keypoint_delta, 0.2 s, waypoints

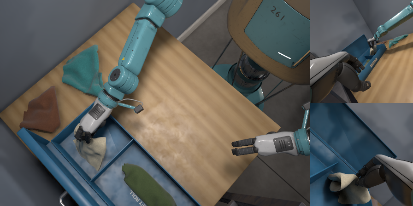R -205 813 132, -36 84 -40, -56 -54 -63, 1, tips 13 36 126, 22 50 126, 3 53 127. L 256 731 102, -37 93 8, 90 34 26, 40, tips 15 -19 124, 22 -74 125, 4 -75 125. Base. Camera 1773, 1 96 29, 100 -1 0

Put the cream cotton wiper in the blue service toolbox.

R504507504504503504509509509t504522492i498488495m501491496 L500500500504501501496498499t500499500i500500500m500500500 B500500500
